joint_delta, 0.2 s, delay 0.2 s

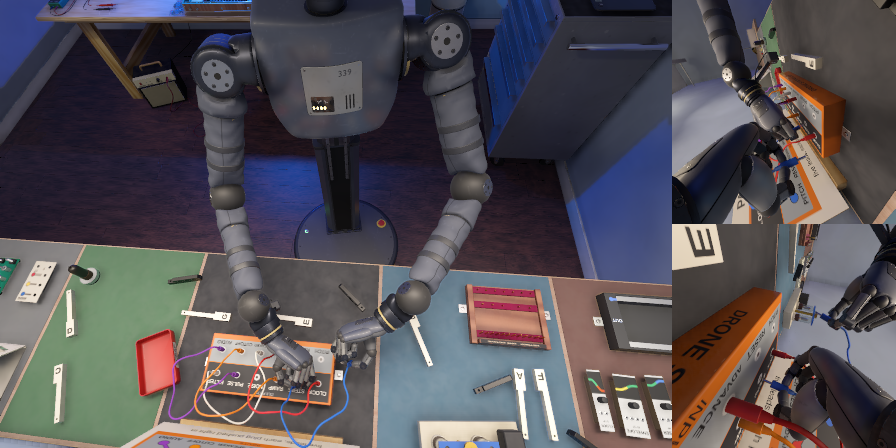R joints 19 16 -21 77 54 -25 -105, 673 -163 80, 86 -16 -49, 21 98 4, 0, tips 18 35 106, 19 55 108, 7 45 62, -10 43 56, -22 42 51. L joints 37 18 -50 75 81 -31 -119, 640 -32 134, 83 -31 -47, 35 94 0, 0, tips 17 -35 106, 19 -55 108, 7 -45 62, -10 -43 56, -22 -42 51. Torso joints 843. Base. Camera 698 -14 944, -47 -1 -88, 8 99 -6

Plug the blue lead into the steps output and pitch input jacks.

R495502495497508510493500t501508497i501493497m500500500r500499500l501499500 Lt501494497i501506496m500500501r500500500l501501501 B500500500
